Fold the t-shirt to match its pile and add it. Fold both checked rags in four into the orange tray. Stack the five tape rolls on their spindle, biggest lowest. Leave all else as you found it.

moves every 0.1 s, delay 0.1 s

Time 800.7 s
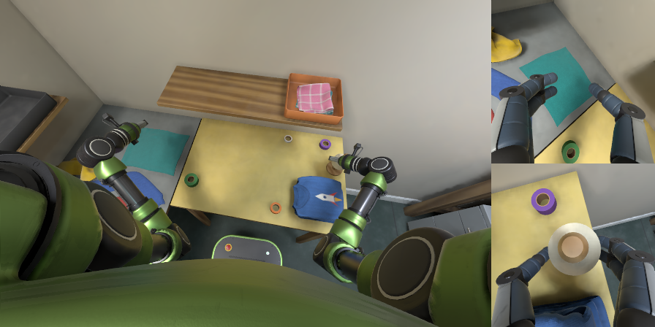C563 R615696356518585549594500466063t500461645i512542647m488541647e567653255 L392649368469571563578480560047t500533645i512469646m488468647e443654263

R500505499
hold
hold
hold
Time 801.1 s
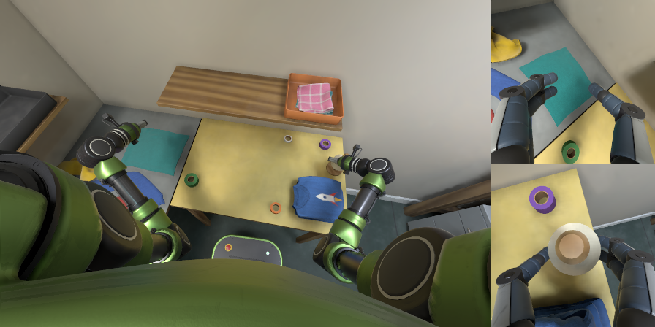C563 R615697356518585549594500466063t500461645i512542647m488541647e567653255 L392649368469571563578480560047t500533645i512469646m488468647e443654263

hold
R500501499
R500503498
R500505498501500500500
R500506498
R500506498
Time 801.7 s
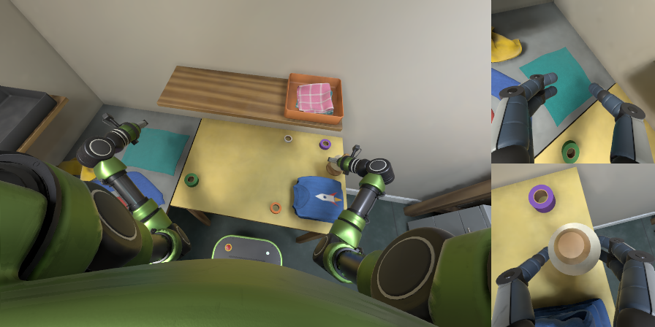C563 R615698356518585550594500466063t500461645i512542647m488541647e567653254 L392649368469571563578480560047t500533645i512469646m488468647e443654263

R500506499
R500506499
R500507499
R500507499
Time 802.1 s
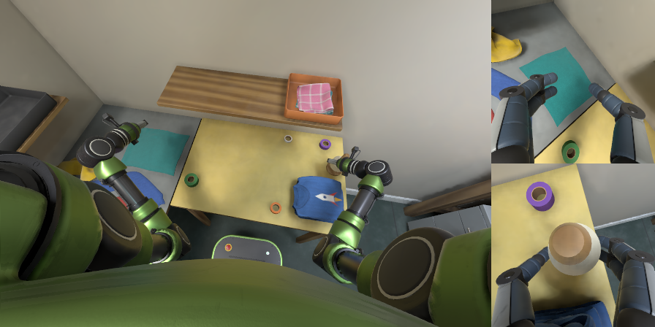C563 R613699351518585550594500466063t500461645i512542647m488541647e565652249 L390648362468571563577480561047t500533645i512469646m488468647e442653257

R500507499
R500506499
R500506499
R500506499
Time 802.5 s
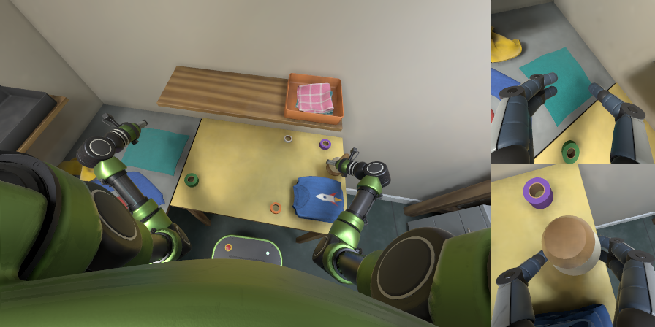C563 R615703355518585550594500466063t500461645i512542647m488541647e567653254 L392649368469571563578480560047t500533645i512469646m488468647e443654263

R500507499
R500506499
hold
hold
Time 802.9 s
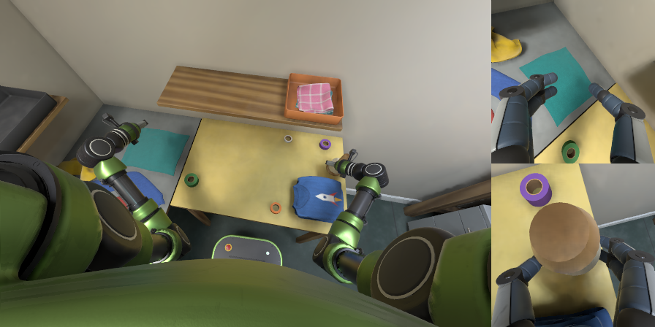C563 R613704351518585550594500466063t500461645i512542647m488541647e566652249 L390648362468571563577480561047t500533645i512469646m488468647e442653257

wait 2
Rt500509499i500493500m500493500
Rt500501500i500499500m500499500
Rt500499500i500501500m500501500
Rt500497500i500502500m500502500
Rt500497500i500504500m500504500
Rt500491500i500507500m500507500
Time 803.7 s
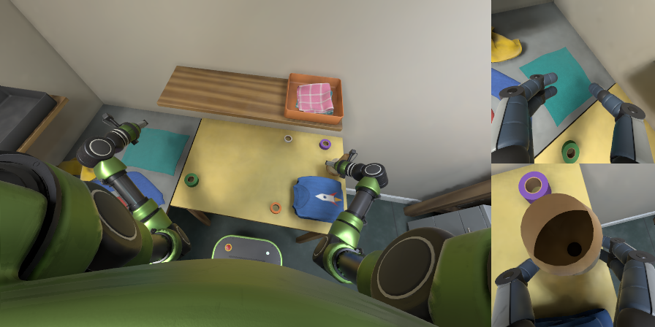C563 R613704351518585550594500466069t500458645i512544647m488544647e566652249 L390648362468571563577480561047t500533645i512469646m488468647e442653257

Rt500488500i500509500m500509500
Rt500491500i500506500
Rm500504500
hold
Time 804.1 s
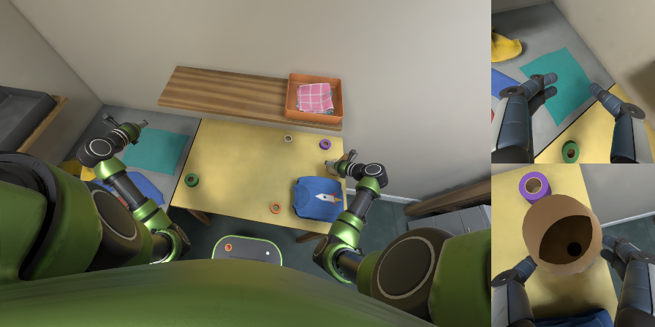C563 R613704351518585550594500466087t500447645i512552647m488552647e566652249 L390648362468571563577480561047t500533645i512469646m488468647e442653257

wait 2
R499493499
R499486497
R498475494
R497466490
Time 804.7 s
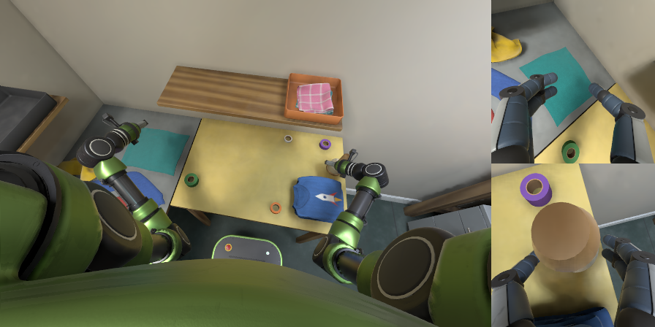C563 R612702351518585550594500466087t500447645i512552647m488552647e565652249 L390648362468571563577480561047t500533645i512469646m488468647e442653257

R493456484500499500500
R489450478500497500500
R482450472500496501500
R475454468499494501500
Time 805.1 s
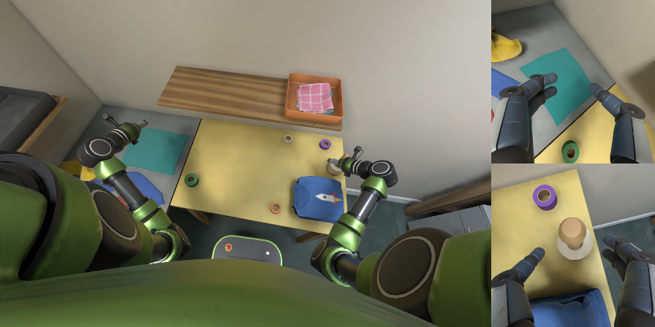C563 R612689350518585550595500467087t500447645i512552647m488552647e564654250 L392649368469571563578480560047t500533645i512469646m488468647e443654263

R464463470499491501500
R454472473499489500500
R446481479500488500500
R442486483500488500500
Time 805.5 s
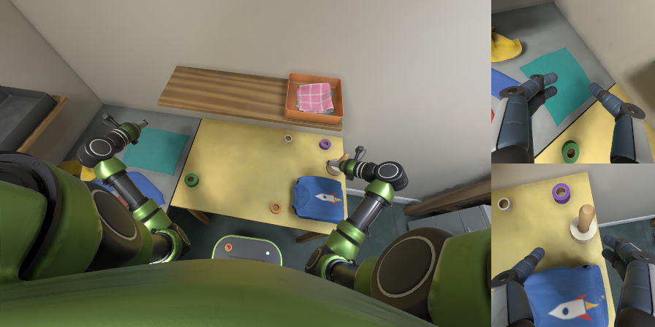C563 R596676336511585552598500479087t500447645i512552647m488552647e556653238 L390648362468571563577480561047t500533645i512469646m488468647e442653257

R439491486500489500500
R438494488500489501500
R438497491500487501500
R438499493500484501500
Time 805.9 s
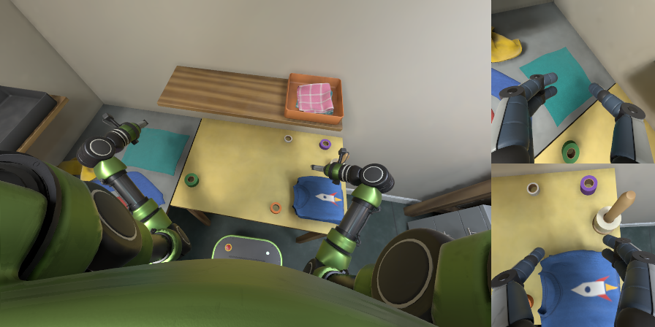C563 R579673332506585552599500489087t500447645i512552647m488552647e552653229 L390648362468571563577480561047t500533645i512469646m488468647e442653257

R438500496500483501500
R438500498501484501500
R438501499500485501500
R437502499500486501500
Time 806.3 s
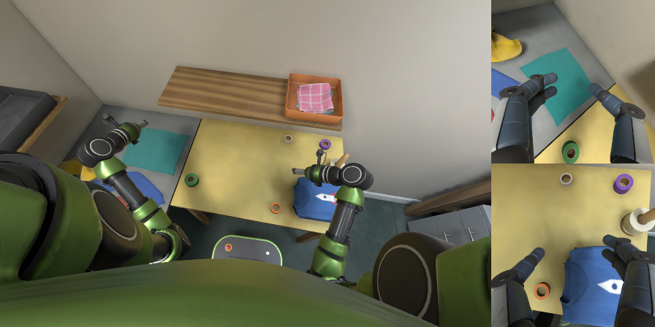C563 R558674332497585553600500506087t500447645i512552647m488552647e552652225 L390648362468571563577480561047t500533645i512469646m488468647e442653257

R437502499500486501500
R437502500501487501500
R437502500501487501500
R437502501500487501500
